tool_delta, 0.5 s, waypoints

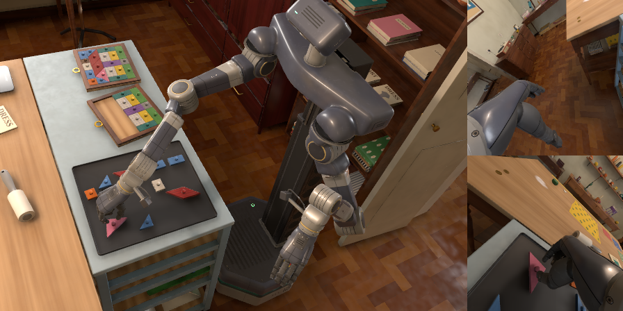R -224 1243 747, 0 100 1, -89 0 -46, 11, tips 15 29 124, 15 65 125, 7 44 74, -10 40 66, -21 39 60. L 308 1126 573, 0 100 0, 54 0 84, 96, tips 15 12 123, 21 -106 124, 4 -106 125, -13 -107 122, -28 -104 102. Base. Camera 1296, 11 75 65, 99 -14 0

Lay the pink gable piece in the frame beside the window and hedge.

R499500502500500500501t500500500i500500500m500500500r500500500l500500500 L500500500 B500500500
